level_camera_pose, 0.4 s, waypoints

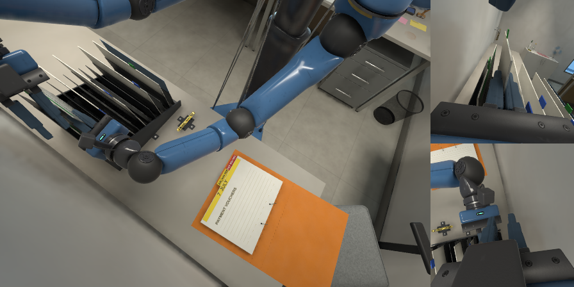R -267 354 164, 35 83 -44, -62 -14 -77, 22. L -296 456 240, -83 6 56, 55 -17 82, 6. Base. Camera 760, 10 92 37, 99 -11 0
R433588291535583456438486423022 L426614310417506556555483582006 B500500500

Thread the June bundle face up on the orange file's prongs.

L457614289418505557555483582000
